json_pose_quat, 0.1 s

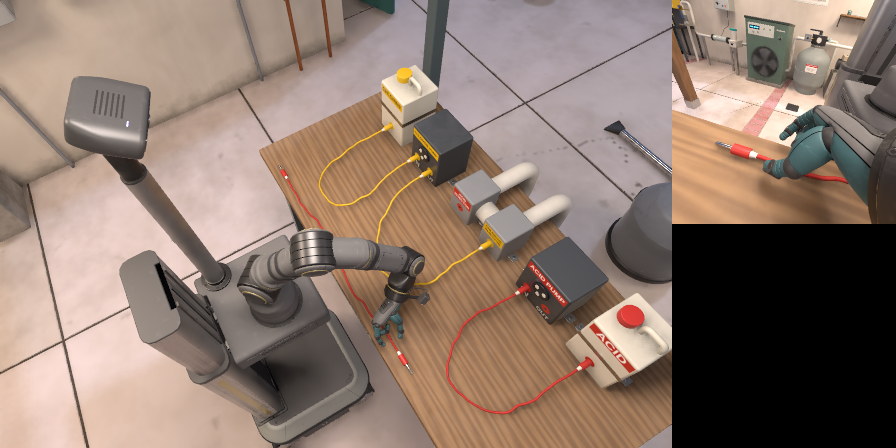R 279 -250 900, -6 -58 -81, -100 10 1, 22, tips 13 15 105, 13 63 105, 6 36 63. Base. Camera 91 -540 2106, 17 48 -86, 87 -48 -10
{"arm": {"position": [0.279, -0.250, 0.900], "rotation": [0.228, 0.640, -0.706, 0.202], "gripper": 0.022, "thumb": [0.013, 0.015, 0.105], "index": [0.013, 0.063, 0.105], "middle": [0.006, 0.036, 0.063]}, "base": [0.000, 0.000, 0.000]}

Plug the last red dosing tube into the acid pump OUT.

{"arm": {"position": [0.278, -0.256, 0.894], "rotation": [0.227, 0.636, -0.710, 0.202], "thumb": [0.012, 0.015, 0.105], "index": [0.013, 0.064, 0.106]}}
